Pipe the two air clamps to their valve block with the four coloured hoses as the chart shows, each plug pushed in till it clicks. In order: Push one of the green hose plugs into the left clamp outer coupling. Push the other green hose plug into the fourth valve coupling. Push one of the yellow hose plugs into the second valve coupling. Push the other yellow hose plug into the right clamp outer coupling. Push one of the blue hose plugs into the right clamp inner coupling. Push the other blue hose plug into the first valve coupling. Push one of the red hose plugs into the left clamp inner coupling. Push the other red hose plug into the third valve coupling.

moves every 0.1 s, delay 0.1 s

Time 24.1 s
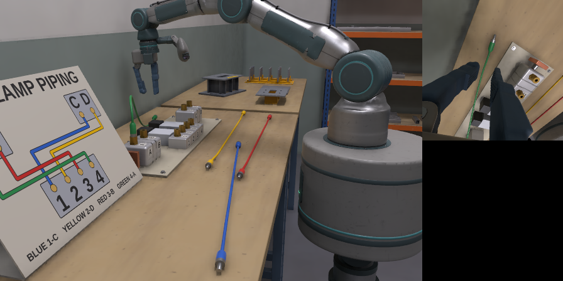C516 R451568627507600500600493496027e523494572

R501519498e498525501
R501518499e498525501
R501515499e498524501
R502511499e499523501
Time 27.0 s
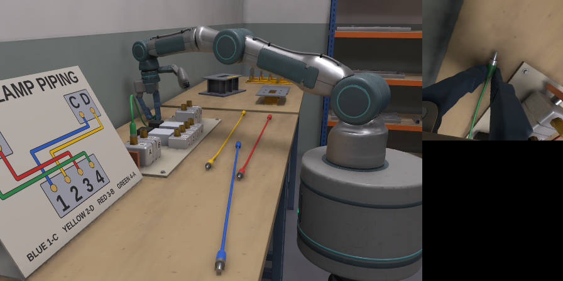C516 R451592635510599500599490499013e520521578

hold
R502499498
R503493498499500500500
R506482494498500501500
R511470490496501503500
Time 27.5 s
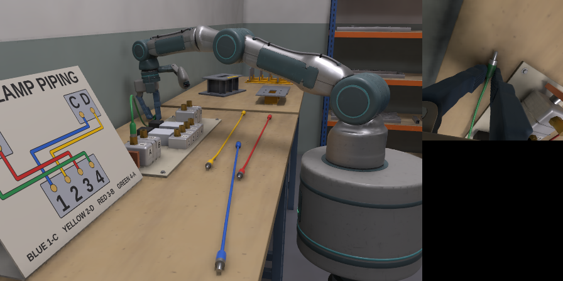C516 R452590634510599498599490499013e521518578

R518461483492503506500
R524458478487505507500
R528460473483507509500
R530465470480508509500
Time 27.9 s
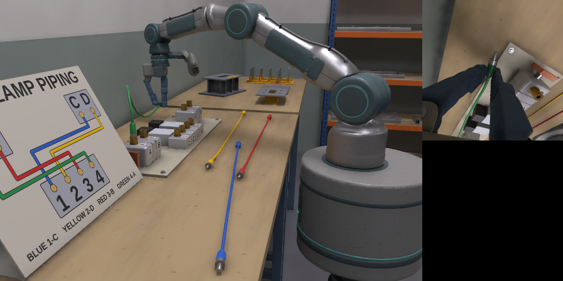C516 R462573625498598480600501492013e532497576

R530470468478508510500
R528474469478508510500
R526478470478509511500
R525480471477509511500
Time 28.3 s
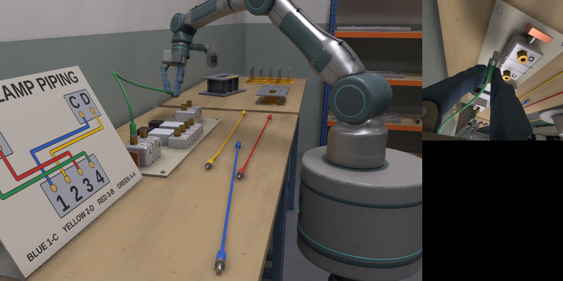C516 R471564614482588457597510480013e546482575

R523483472477510510500
R521485473478510510500
R519487474478511510500
R517489475479511511500
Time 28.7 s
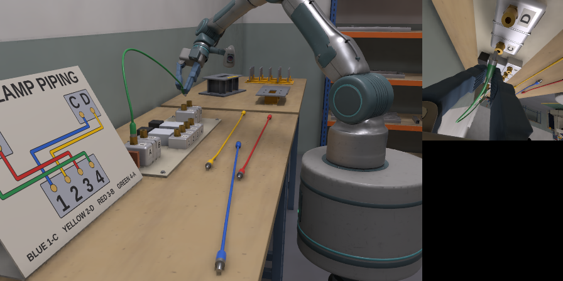C516 R480558604462568437591516462013e557475575

R515491475479511511500
R514493475479512510500
R512494476479512510500
R511496476479512510500
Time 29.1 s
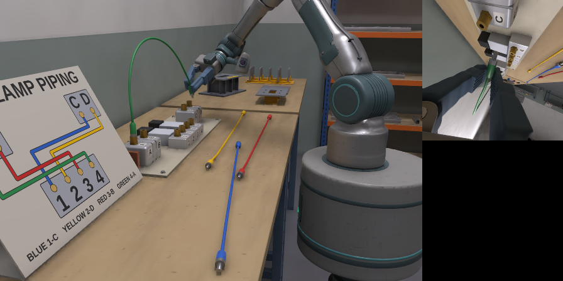C516 R486556593439537430579515440013e564472575

R508498475479513510500
R506500474480513509500
R501504473482511508500
R497508474484510507500
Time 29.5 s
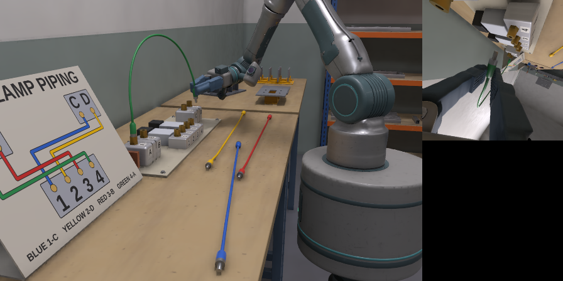C516 R488556584425512434566506426013e565473577

R493511478488507505500
R492510482492505503500
R494507488
R496504493499501501500
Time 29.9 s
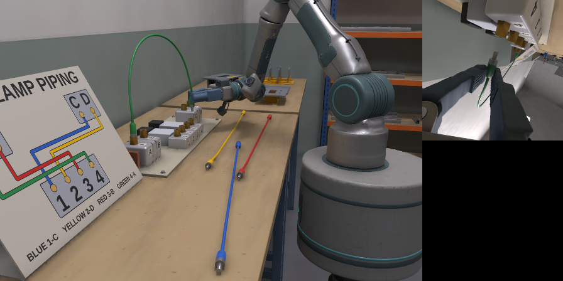C516 R484561577420500440560500420013e560477579

hold
hold
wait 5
R500499497
hold
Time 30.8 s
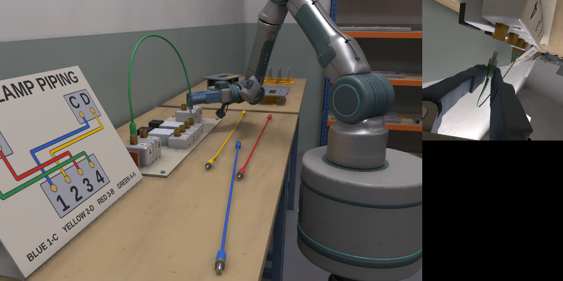C516 R484561577420500440560500420013e559477579

R500499497
hold
hold
R501502500
R501505502
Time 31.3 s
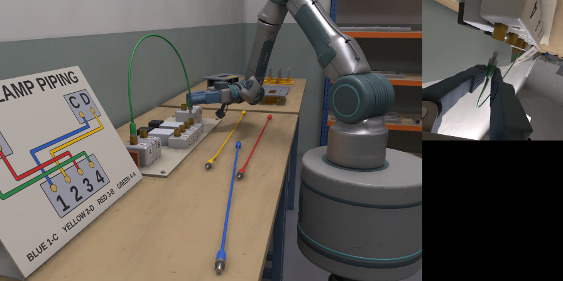C516 R484562576420500440560500420013e559477579

R501507502
R501508501
R500508500
R500507499
